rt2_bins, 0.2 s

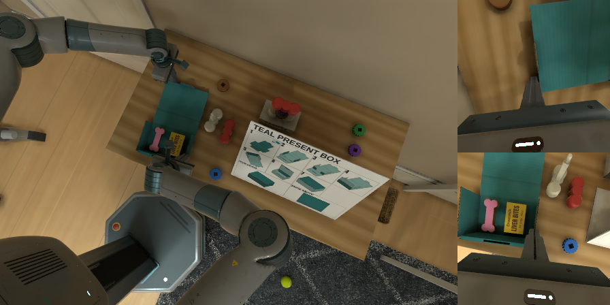R 480 78 50, 32 16 -94, 44 -90 0, 2. L 668 338 16, 0 0 -100, -90 -44 0, 0. Base. Camera 512 -132 1009, 10 11 -99, 69 -72 -1

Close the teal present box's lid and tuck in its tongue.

0 130 130 127 123 138 128 254 124 125 149 128 128 128 249 128 128 128
